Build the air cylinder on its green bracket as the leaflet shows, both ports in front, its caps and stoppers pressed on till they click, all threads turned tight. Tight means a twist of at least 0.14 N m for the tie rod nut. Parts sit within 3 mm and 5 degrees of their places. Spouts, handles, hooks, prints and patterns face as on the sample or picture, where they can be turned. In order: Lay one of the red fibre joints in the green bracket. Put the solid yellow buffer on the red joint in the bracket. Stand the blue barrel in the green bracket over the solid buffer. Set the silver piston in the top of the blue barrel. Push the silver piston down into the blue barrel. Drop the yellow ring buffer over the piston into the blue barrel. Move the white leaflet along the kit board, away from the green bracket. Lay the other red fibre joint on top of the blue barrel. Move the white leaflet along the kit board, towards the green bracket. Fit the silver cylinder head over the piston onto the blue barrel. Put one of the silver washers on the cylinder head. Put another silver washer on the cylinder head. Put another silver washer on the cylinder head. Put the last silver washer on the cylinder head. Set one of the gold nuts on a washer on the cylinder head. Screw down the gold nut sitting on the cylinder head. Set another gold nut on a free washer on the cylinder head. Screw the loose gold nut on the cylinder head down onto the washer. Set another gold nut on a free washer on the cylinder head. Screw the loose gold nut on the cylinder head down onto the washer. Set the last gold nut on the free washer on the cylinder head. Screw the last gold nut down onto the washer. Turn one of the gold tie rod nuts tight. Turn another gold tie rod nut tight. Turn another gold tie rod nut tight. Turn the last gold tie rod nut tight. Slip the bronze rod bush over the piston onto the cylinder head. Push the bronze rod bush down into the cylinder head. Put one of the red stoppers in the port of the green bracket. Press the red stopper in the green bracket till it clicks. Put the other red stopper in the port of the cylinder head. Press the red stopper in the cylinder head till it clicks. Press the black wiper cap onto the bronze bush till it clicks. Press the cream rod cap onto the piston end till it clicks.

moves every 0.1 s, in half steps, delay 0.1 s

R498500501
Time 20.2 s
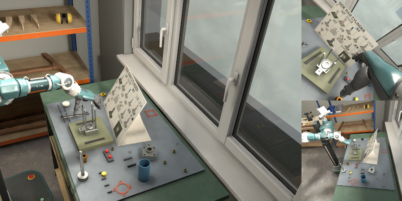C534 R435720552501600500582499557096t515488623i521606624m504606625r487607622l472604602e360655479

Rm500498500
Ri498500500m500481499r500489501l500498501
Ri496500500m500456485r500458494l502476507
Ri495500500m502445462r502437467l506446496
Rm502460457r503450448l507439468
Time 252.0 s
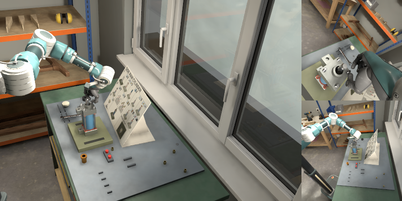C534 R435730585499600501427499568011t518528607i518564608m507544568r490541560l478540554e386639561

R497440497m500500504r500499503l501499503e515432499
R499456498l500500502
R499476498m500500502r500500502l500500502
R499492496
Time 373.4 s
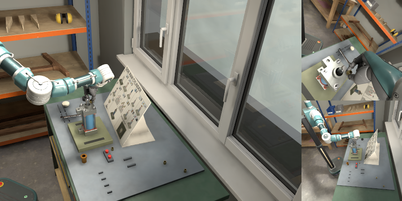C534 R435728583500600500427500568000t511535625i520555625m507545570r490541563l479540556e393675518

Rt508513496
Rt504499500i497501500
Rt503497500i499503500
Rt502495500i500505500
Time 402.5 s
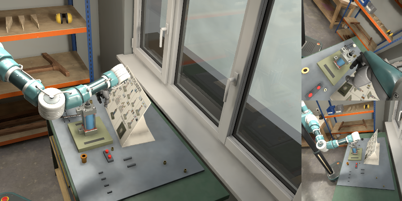C534 R458711549500600500426500568012t515528625i515566625m507544574r490540566l479539559e418669482

B470453501
B470452500
B470452500
B470452500
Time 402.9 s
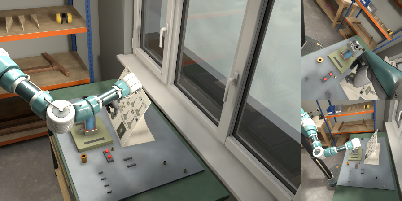C534 R472711529500600500426500568012t515528625i515566625m507544574r490540566l479539559e431669462

B470453501
B471454501
B472455500
B473457500
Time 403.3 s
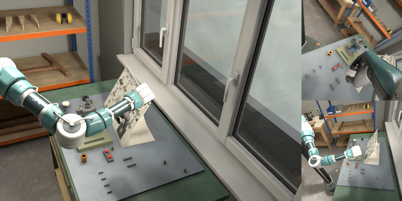C534 R484711511500600500426500568012t515528625i515566625m507544574r490540566l479539559e444669444

B475460500
B477463500
B479466500
B481470501
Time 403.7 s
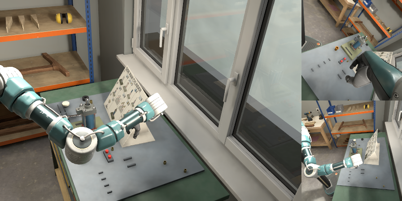C534 R495711495500600501426500568012t515528625i515566625m507544574r490540566l479539559e455669428

B483474501
B485478500
B488482500
B491486500
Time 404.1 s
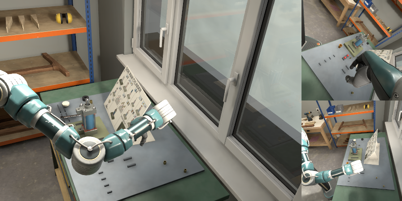C534 R502711486500600501426500567012t515528625i515566625m507544574r490540566l479539559e461669418

B495490500
hold
hold
hold
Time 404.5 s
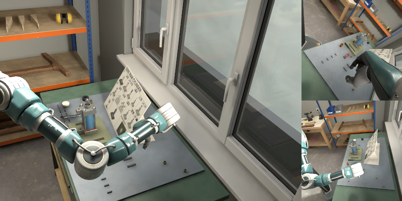C534 R504711483500600501426500567012t515528625i515566625m507544574r490540566l479539559e463669416

hold
hold
hold
hold
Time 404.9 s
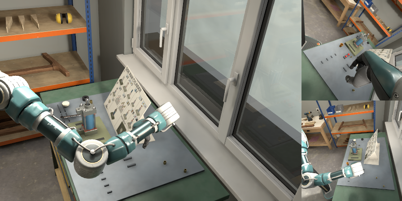C534 R503711484500600500426500567012t515528625i515566625m507544574r490540566l479539559e463669417

hold
hold
R489510512t500499500i500502500
R480522526500502500500
R470538542i500501500
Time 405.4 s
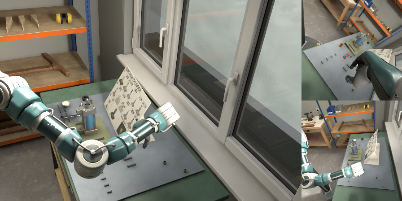C534 R502713485500600500426500568013t515527625i515567625m507544574r490540566l479539559e463670417

R462548556500502500500
R457556566502504499500
R455560571502504499500
R454562573502504499500
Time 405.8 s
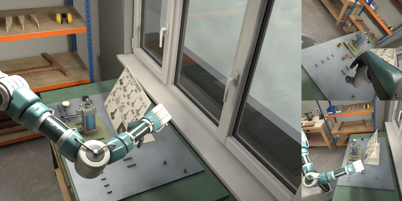C534 R495723497500600500428500569014t515527625i515567625m507544574r490540566l479539559e463675422

R452564574
R454562573502504499500
R453562572502504499500
R453562572502504499500
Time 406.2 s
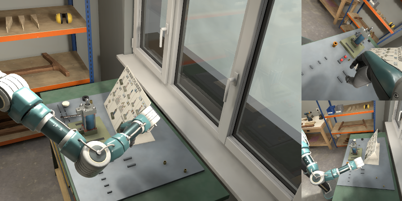C534 R487737513500600500430500571014t515527625i515567625m507544574r490540566l479539559e461685432

R453562572500504500500
R453562572499504498500
R454562573501504497500
R454562573502504499500
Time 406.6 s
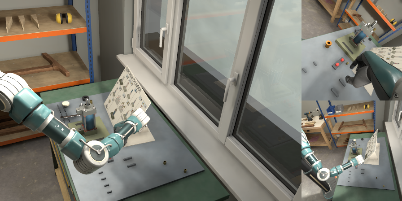C534 R477751528500600499432501573014t515527625i515567625m507544574r490540566l479539559e456694445

R455560571502504499500
R459556563502504499500
R463550553
R475540536
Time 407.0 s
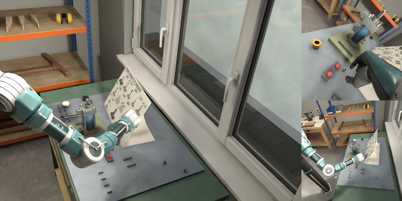C534 R469764543500600500434500575014t515527625i515567625m507544574r490540566l479539559e450701458

R485530522499502498500
R493516509
hold
R497498499502500499500
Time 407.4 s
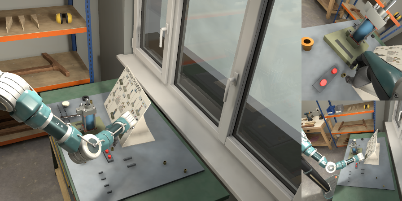C534 R467769547500600499435501576014t515527625i515567625m507544574r490540566l479539559e449702461

hold
R497500499
R498512494500502500500
R501524491
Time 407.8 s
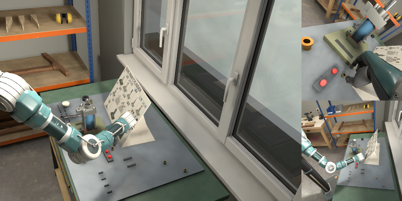C534 R467770547500600500435500576014t515527625i515567625m507544574r490540566l479539559e448702461

R501530491
R501528496
R497524499
R497520499
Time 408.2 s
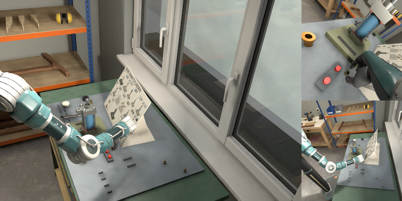C534 R467776546500600500435500576014t515527625i515567625m507544574r490540566l479539559e447703463

R497512499
hold
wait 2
Rt500507500i500495500
hold
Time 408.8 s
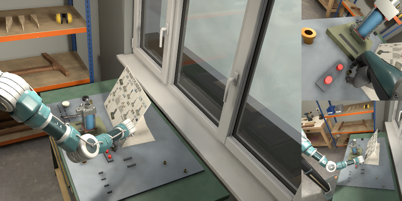C534 R467778546500600500435500576013t515527625i515567625m507544574r490540566l479539559e446704464

Rt500506500i500495500
Rt500506499i501495500
Rt500506499i501495500
Rt500505500i501495500
